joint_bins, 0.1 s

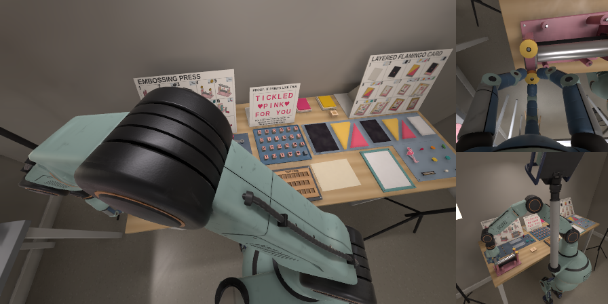R joints -68 39 84 -9 54 -161, 198 533 135, 0 0 -100, -58 -81 0, 20, tips 0 -18 146, 16 8 147, -16 9 147. Torso joints 267. Base. Camera 37 201 694, 47 -7 -88, -14 -99 0

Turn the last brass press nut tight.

128 128 128 128 128 172 5 128 128 128 128 128 128 128 128 128 128 128 128 128
